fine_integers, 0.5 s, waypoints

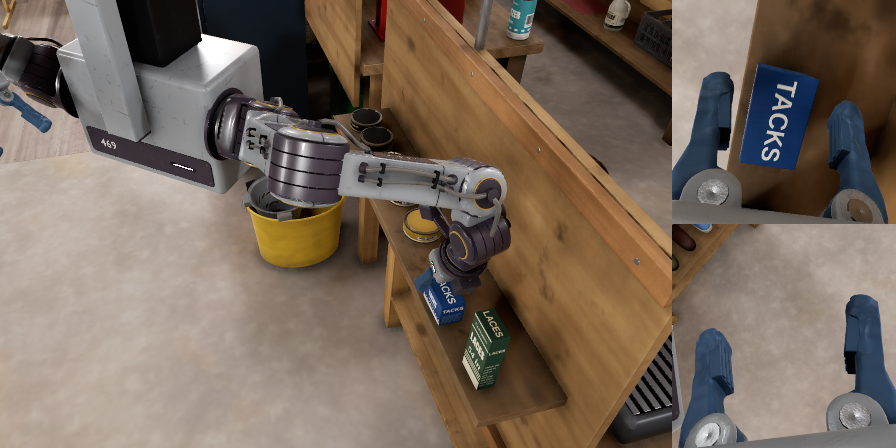R 244 -66 269, 7 69 -72, 99 1 11, 72. L 60 536 61, -33 -24 -91, -63 78 2, 60. Base. Camera 676 635 738, -66 -31 -68, -42 91 0
24375,-6607,26919,-17494,-18545,-8204,7200,6031,53593,6058,9191,-25745,1722,6000,0,0,0

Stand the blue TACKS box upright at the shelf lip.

24375,-6624,26921,-17502,-18542,-8195,7200,7439,53000,13789,10082,-29108,-1149,7200,24,-11,-6
